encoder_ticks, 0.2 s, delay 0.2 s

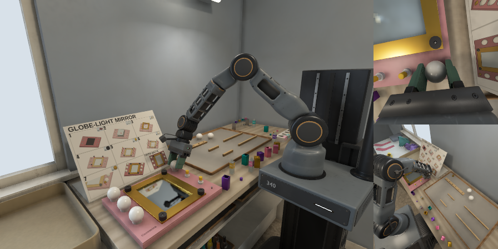R joints 60 39 102 44 36 -102, 380 -392 56, 44 5 -90, 12 -99 0, 42. Torso joints 499. Base. Camera 818 289 450, -58 -77 -25, -80 61 -3
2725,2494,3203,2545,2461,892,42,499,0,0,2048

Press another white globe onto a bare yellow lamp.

2723,2521,3194,2560,2449,876,32,498,0,0,2048
